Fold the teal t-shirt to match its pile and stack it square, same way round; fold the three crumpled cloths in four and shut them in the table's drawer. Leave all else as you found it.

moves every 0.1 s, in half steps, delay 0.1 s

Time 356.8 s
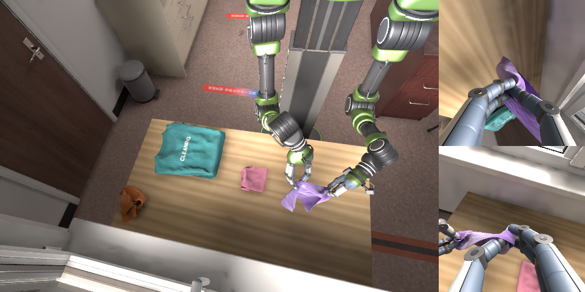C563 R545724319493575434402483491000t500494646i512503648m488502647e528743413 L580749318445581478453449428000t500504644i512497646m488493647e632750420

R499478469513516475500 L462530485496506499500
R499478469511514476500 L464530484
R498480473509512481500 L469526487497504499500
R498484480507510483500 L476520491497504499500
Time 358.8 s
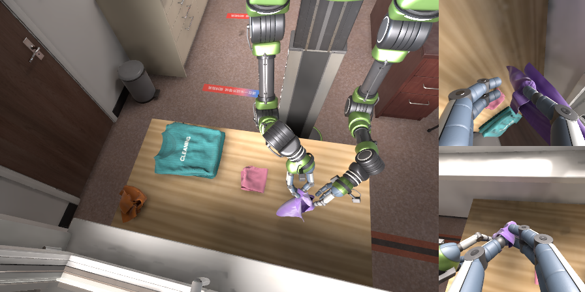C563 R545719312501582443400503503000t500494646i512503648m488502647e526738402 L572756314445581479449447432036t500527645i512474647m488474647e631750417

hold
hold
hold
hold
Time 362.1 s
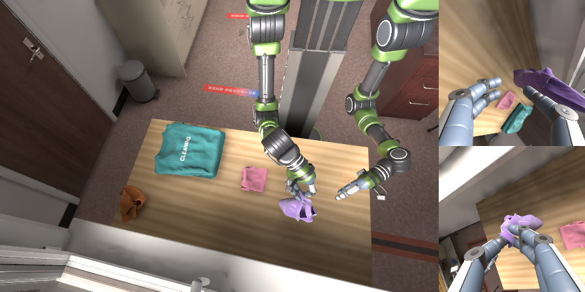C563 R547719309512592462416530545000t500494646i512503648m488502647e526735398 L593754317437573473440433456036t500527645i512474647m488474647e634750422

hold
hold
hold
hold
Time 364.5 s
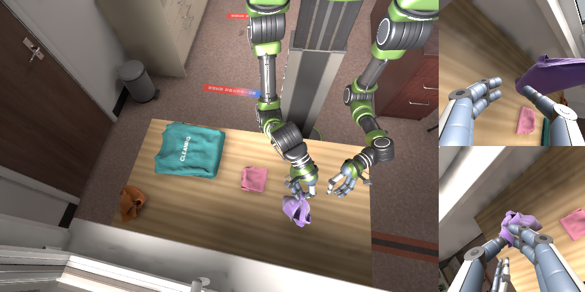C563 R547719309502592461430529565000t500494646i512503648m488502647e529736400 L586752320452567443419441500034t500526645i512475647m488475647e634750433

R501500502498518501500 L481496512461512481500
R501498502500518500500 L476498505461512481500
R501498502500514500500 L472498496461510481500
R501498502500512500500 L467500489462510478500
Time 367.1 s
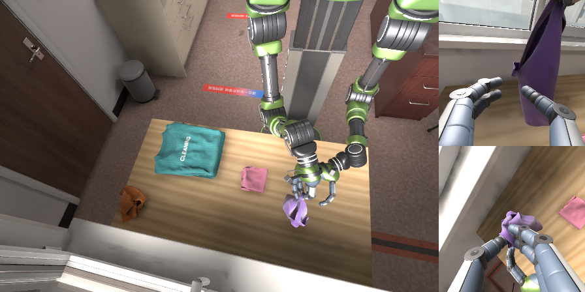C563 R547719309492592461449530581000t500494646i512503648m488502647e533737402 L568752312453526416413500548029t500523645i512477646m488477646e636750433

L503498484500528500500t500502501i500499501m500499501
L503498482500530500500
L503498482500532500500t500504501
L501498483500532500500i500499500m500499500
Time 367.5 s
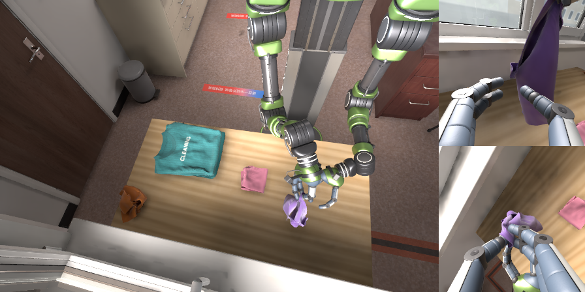C563 R547719309492592461449530581000t500494646i512503648m488502647e533737402 L568752310441526424421500562028t500523645i512478647m488478647e633751426

L502498485500530500500
L502498485500530500500
L501498483500530500500
L498498480500528500500
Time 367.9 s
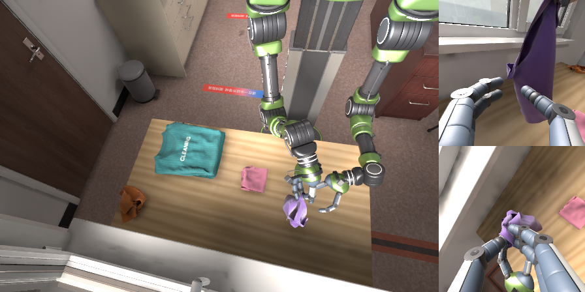C563 R547719309492592461449530581000t500494646i512503648m488502647e533737402 L568752307428526436433500575030t500524645i512477647m488477647e632750416

L492500473500526500500
L486500469500524500500
L482502468500524500500
L482502468500524500500
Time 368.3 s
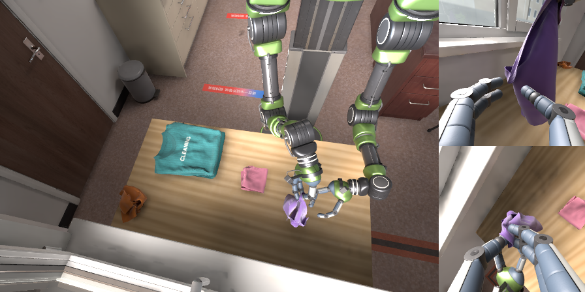C563 R547719309492592461449530581000t500494646i512503648m488502647e534737402 L566752302419526447446500584030t500524645i512477647m488477647e631748404

L483502474500520500500
L487500479500516500500
hold
hold
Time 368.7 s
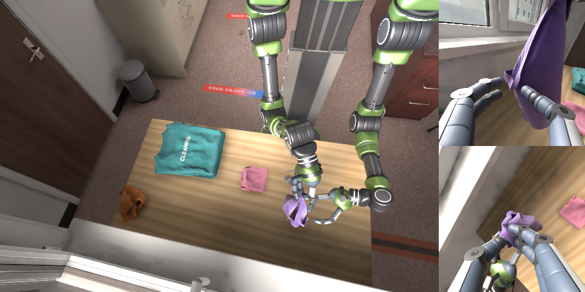C563 R547719308492592461449530581000t500494646i512503648m488502647e534737402 L564753298413525457455500589030t500524645i512477647m488477647e630744393

L498498501
hold
hold
hold
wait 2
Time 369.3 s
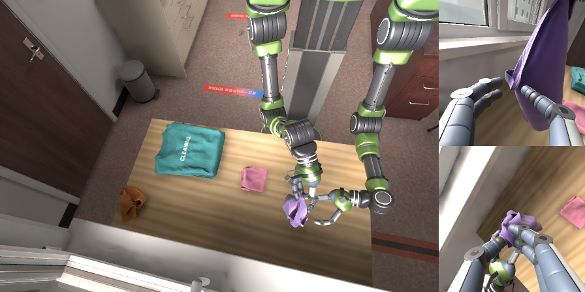C563 R547719309492592461449530581000t500494646i512503648m488502647e534737402 L563753297413526458456500590030t500524645i512477647m488477647e629744391

L499500503
hold
hold
L499498503
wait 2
L498496501
L497494499
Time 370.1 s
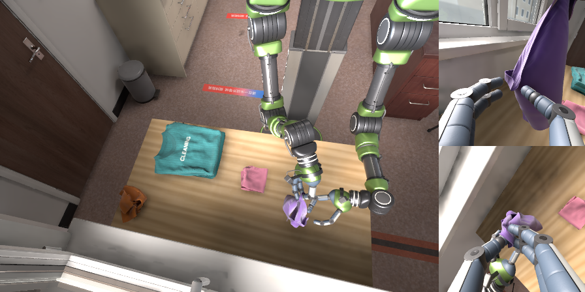C563 R547719309492592461449530581000t500494646i512503648m488502647e534737402 L563753297413526458456500590030t500524645i512477647m488477647e629744391

L496488495500502500500
L496486493
L495484491
L493484492
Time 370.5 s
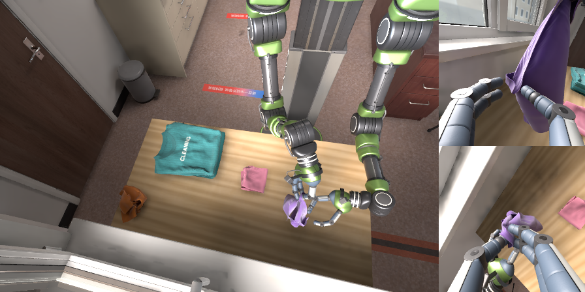C563 R547719309492592461449530581000t500494646i512503648m488502647e534737402 L563751296413526458457500590030t500524645i512477647m488477647e629743390

L493482492499500498500
L493484492
L495488489
L494496487
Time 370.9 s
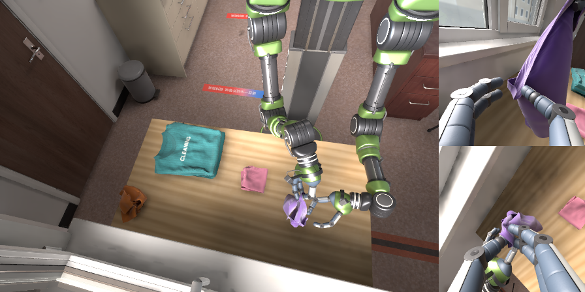C563 R547719309492592461449530581000t500494646i512503648m488502647e534737402 L562749294413526458457500590030t500524645i512477647m488477647e629742388

L494500487
L494504487
L495508489
L496512493
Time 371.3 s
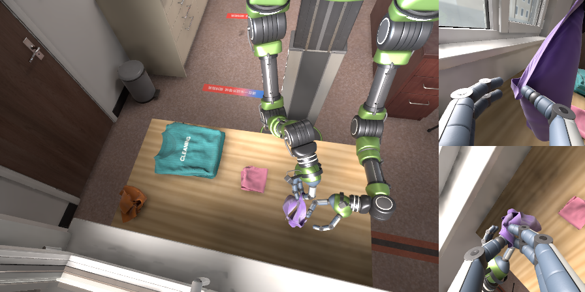C563 R547719309492592461449530581000t500494646i512503648m488502647e534737402 L561749292413526458457500590030t500524645i512477647m488477647e628741385

L496514495
L497516497
L499514496
L499510498
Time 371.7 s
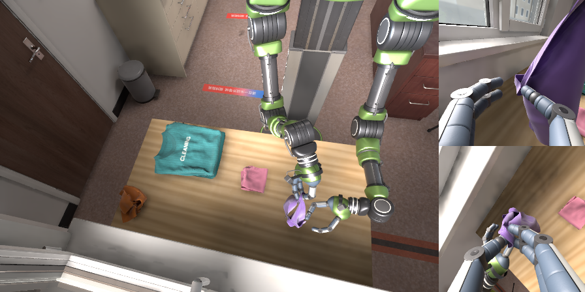C563 R547719309492592461449530581000t500494646i512503648m488502647e534737402 L560752291413526458457500590030t500524645i512477647m488477647e628740384

hold
L498502501
hold
hold
hold
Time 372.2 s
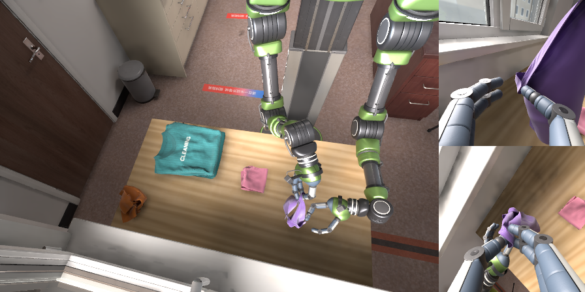C563 R547719309492592461449530581000t500494646i512503648m488502647e534737402 L560753290413526458457500590030t500524645i512477647m488477647e628740383

hold
L503494503
L506492505
L508488506
L511484507
L511482507
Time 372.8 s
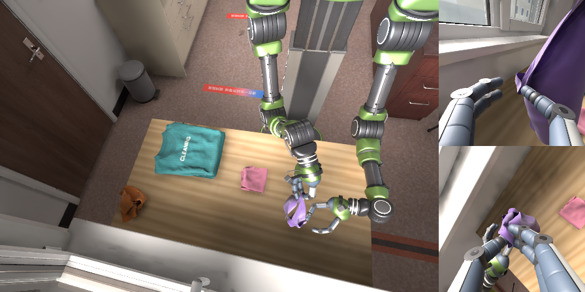C563 R547719309492592461449530581000t500494646i512503648m488502647e534737402 L561752290413526458457500590030t500524645i512477647m488477647e628740384

L508480506
L503478503
L501476502
L497476499
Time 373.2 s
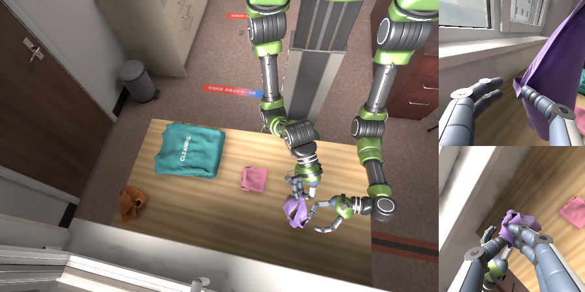C563 R547719309492592461449530581000t500494646i512503648m488502647e534737402 L562749291413526458457500590030t500524645i512477647m488477647e628740384

L495478497
L490484495
L487492493
L486496494
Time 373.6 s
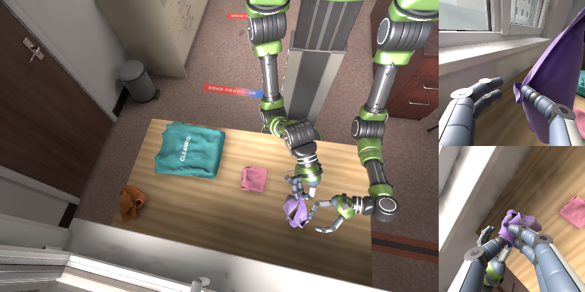C563 R547719309492592461449530581000t500494646i512503648m488502647e534737402 L562746290413526458457500590030t500524645i512477647m488477647e628740383

L487498493
hold
hold
hold
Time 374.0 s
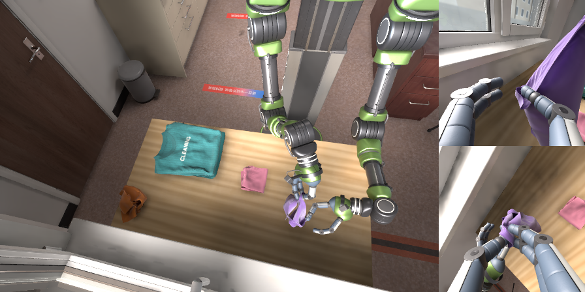C563 R547719309492592461449530581000t500494646i512503648m488502647e534737402 L560746289413526458457500590030t500524645i512477647m488477647e627739382

hold
hold
hold
hold
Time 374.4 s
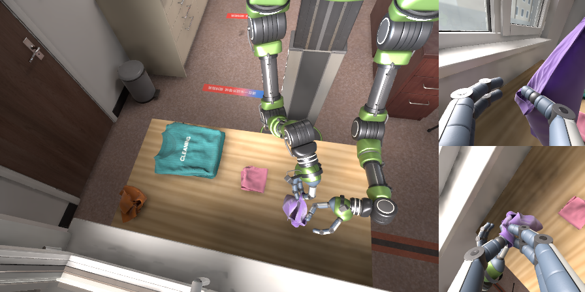C563 R547719309492592461449530581000t500494646i512503648m488502647e534737402 L560746289413526458457500590030t500524645i512477647m488477647e627739382

hold
hold
hold
hold
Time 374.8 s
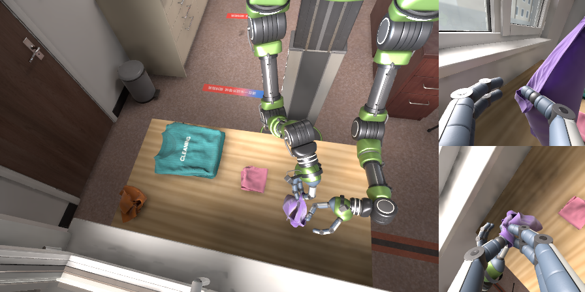C563 R547719309492592461449530581000t500494646i512503648m488502647e534737402 L560746289413526458457500590030t500524645i512477647m488477647e627739382

hold
hold
hold
hold
L499500503
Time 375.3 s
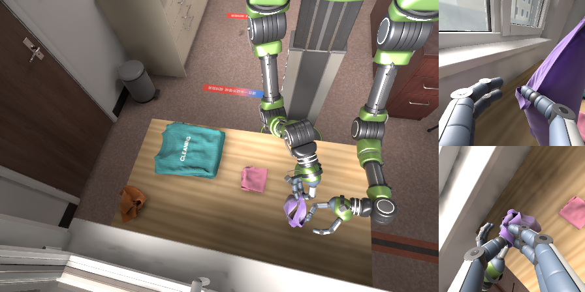C563 R547719309492592461449530581000t500494646i512503648m488502647e534737402 L560746289413526458457500590030t500524645i512477647m488477647e627739382

L497502503
L493506504
L493510504501498502500
L493512504
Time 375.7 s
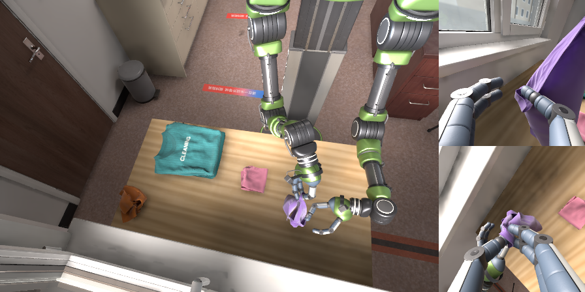C563 R547719309492592461449530581000t500494646i512503648m488502647e534737402 L559746289413526458457500590030t500524645i512477647m488477647e627739382

L497514503
L499512503
L501514502
L501514502
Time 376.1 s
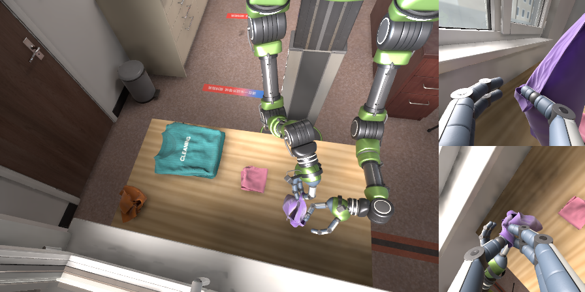C563 R547719309492592461449530581000t500494646i512503648m488502647e534737402 L559749289413526458456499590030t500524645i512477647m488477647e627739382

L501514502
L501514502
L501514502
L503514501
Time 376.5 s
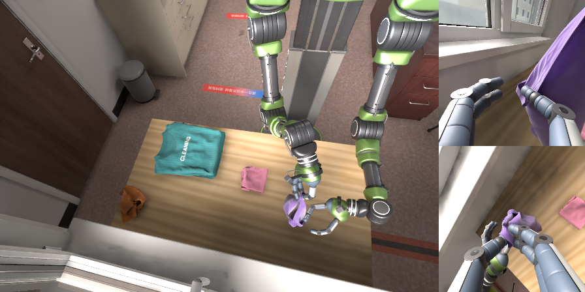C563 R547719309492592461449530581000t500494646i512503648m488502647e534737402 L559751289413526458456499590030t500524645i512477647m488477647e627739382

L503514501
L503512501
L501508502
hold
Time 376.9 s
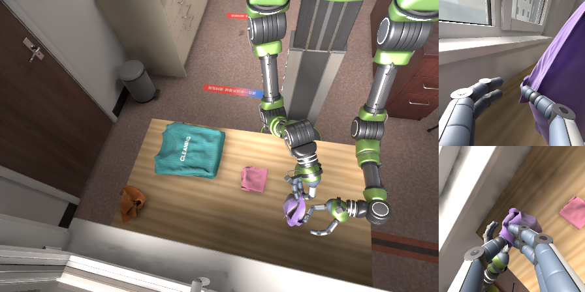C563 R547719309492592461449530581000t500494646i512503648m488502647e534737402 L559754289413526458456499590030t500524645i512477647m488477647e627739382

hold
hold
hold
hold
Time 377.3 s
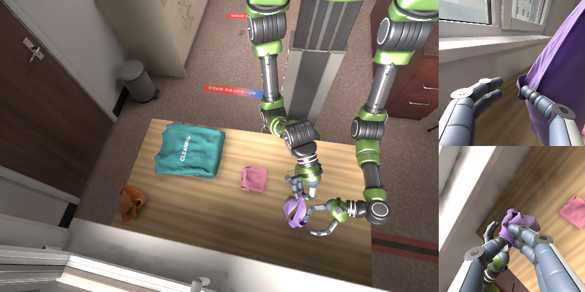C563 R547719309492592461449530581000t500494646i512503648m488502647e534737402 L559755289413526458456500590030t500524645i512477647m488477647e627739382

hold
hold
hold
hold
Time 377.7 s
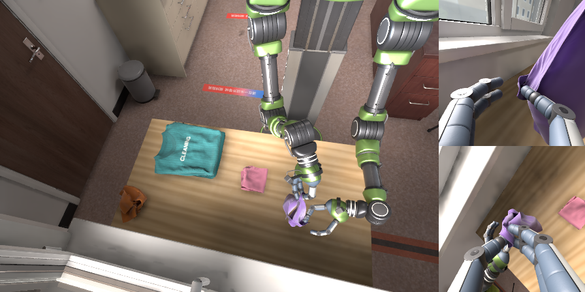C563 R547719309492592461449530581000t500494646i512503648m488502647e534737402 L559755289413526458456500590030t500524645i512477647m488477647e627739382

hold
hold
hold
hold
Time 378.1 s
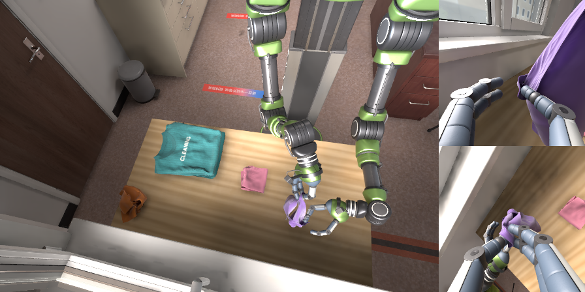C563 R547719309492592461449530581000t500494646i512503648m488502647e534737402 L559755289413526458456500590030t500524645i512477647m488477647e627739382

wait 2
L499500504t500499500i500502500m500502500
Lt500495500i500505500m500505500
L500500506i500505500m500505500
L500500506497502499500t500495500i500505500m500505500
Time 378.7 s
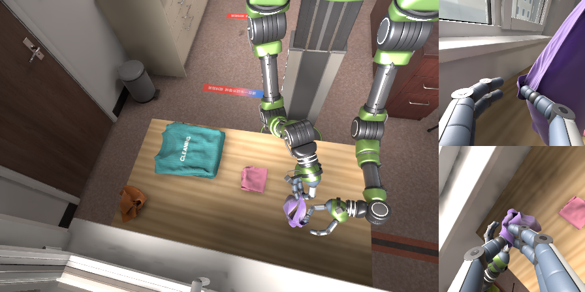C563 R547719309492592461449530581000t500494646i512503648m488502647e534737402 L559755289413526458456499590027t500523645i512479647m488479647e627739382

L498502507t500495500i500505500m500505500
L498502507t500495500i500505500m500505500
L498502507t500495500i500505500m500506500
L498502507t500495500i500505500m500506500
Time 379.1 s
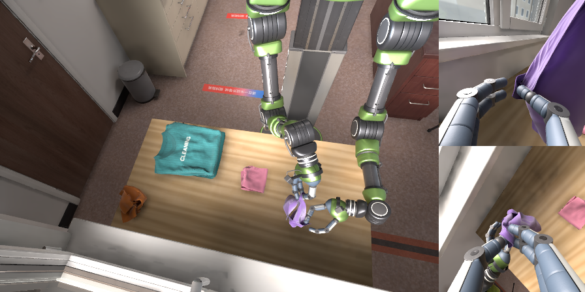C563 R547719309492592461449530581000t500494646i512503648m488502647e534737402 L559755289413526458457501590014t500516645i512485647m488485647e627740383

Lt500495500i500505500m500506500
Lt500495500i500506500m500506500
L499500504t500495500i500506500m500506500
Lt500495500i500506500m500506500
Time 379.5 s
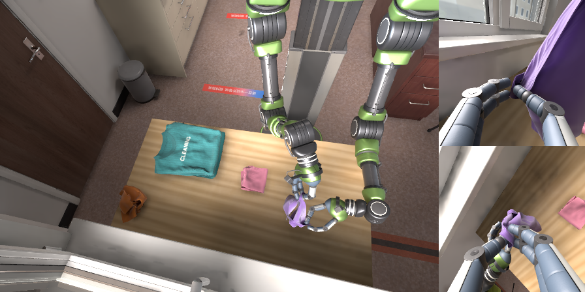C563 R547719309492592461449530581000t500494646i512503648m488502647e534737402 L559756290413526458457501590002t500510645i512491647m488492647e627740383

Lt500495500i500506500m500506500
Lt500495500i500506499
Lt500493499m500505499
Lt500491496i500507497m500509496
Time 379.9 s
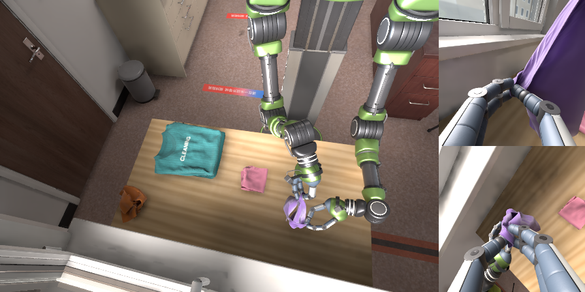C563 R547719309492592461449530581000t500494646i512503648m488502647e534737402 L559756290413526458457501590000t500507647i512496648m488495649e627740383

Lt500485492i500513494m500515493
Lt500480489i500517492m500519491
Lm500518491
hold
hold
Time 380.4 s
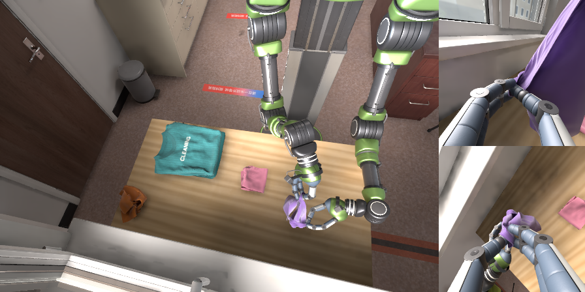C563 R547719309492592461449530581000t500494646i512503648m488502647e534737402 L559756290413526458457501590000t500506646i512498647m488497648e627740383

hold
hold
hold
hold
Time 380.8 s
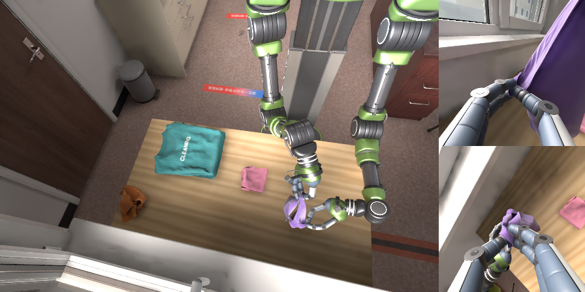C563 R547719309492592461449530581000t500494646i512503648m488502647e534737402 L559756290413526458457501590000t500506646i512499647m488497648e627740383

hold
hold
hold
hold
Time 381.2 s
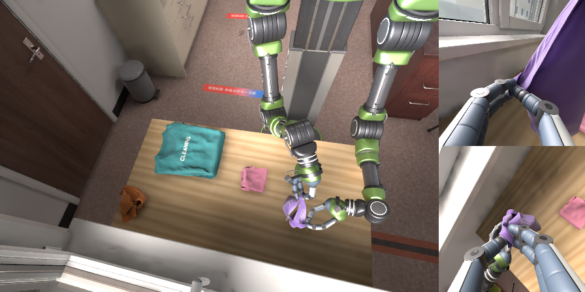C563 R547719309492592461449530581000t500494646i512503648m488502647e534737402 L559756290413526458457501590000t500506646i512499647m488497648e627740383

hold
hold
hold
hold
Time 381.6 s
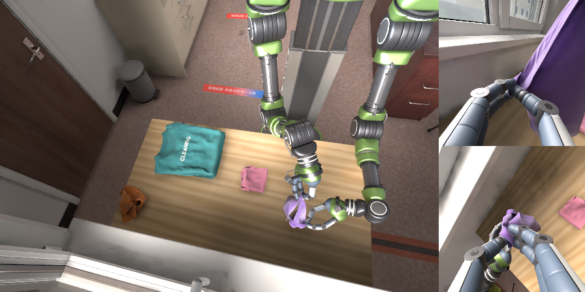C563 R547719309492592461449530581000t500494646i512503648m488502647e534737402 L559756290413526458457501590000t500506646i512499647m488497648e627740383

hold
R499498504501496502500 L503496503504496501500
R500500506500492506500 L508496506508492500500
R499500509497486511500 L515494508515486502500
R497502509496482514500 L519492509520482502500
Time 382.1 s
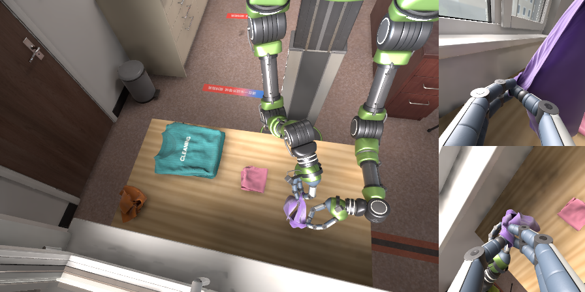C563 R547719309491592461447529580000t500494646i512503648m488502647e533737402 L560756290414527457455498589000t500506646i512499647m488497648e628740384

R495502512497478516500 L521490508524478503500
R495504512497476518500 L524492509525476501500
R495504510497476518500 L524492509525476501500
R497504509497476518500 L524492509524476503500
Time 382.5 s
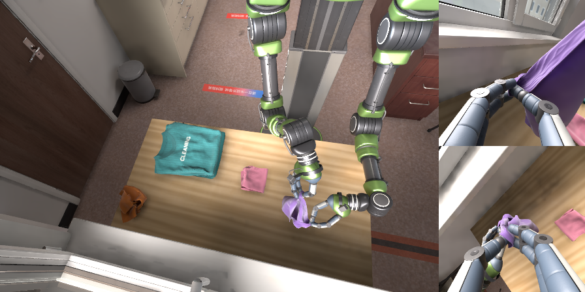C563 R546720310488590458435525572000t500494646i512502648m488502647e533738403 L563755291419533450444486582000t500506646i512499647m488497648e629743390

R495504512495478518500 L524490511524476503500
R496504514495478518500 L526488515524476503500
R497506516496478520500 L526486517524476503500
R497508518498476520500 L526484517524476503500
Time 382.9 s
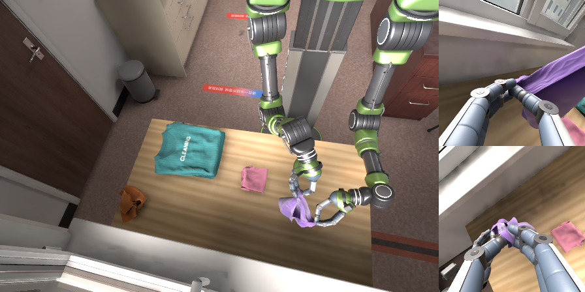C563 R546720312484587454424519562000t500494646i512502648m488502647e533739405 L568753293426539445434474570000t500505646i512499647m488497648e630745396

R497508518498476520500 L526486517524476503500
R497508516497476518500 L526484517523478501500
R497508516497476518500 L527486519523478501500
R497508518497476518500 L527484519523476501500
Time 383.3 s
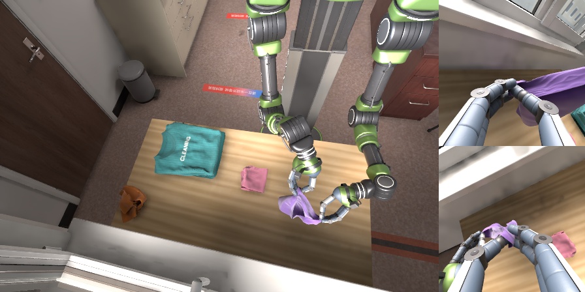C563 R545722314481585450414510550000t500494646i512502648m488502647e532740408 L572751295433546441426464557000t500505646i512499647m488497648e631747402

R498508520497476518500 L526482523526476502500
R498508520495476518500 L524480524526476502500
R498510520495478518500 L525478526526476502500
R498512520497478518500 L525480526524476503500
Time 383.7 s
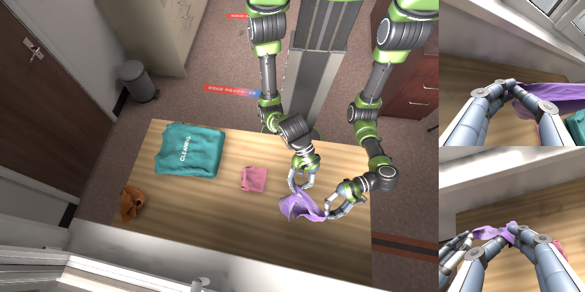C563 R545723317480581446407502538000t500494646i512502648m488502647e532742411 L577749299441554440419456540000t500505646i512499647m488498648e632749407

R498512520498478520500 L525478526524476503500
R498512520498476520500 L522478524523476501500
R498510520495476518500 L520478525523476501500
R498512521497476518500 L519478528525478501500
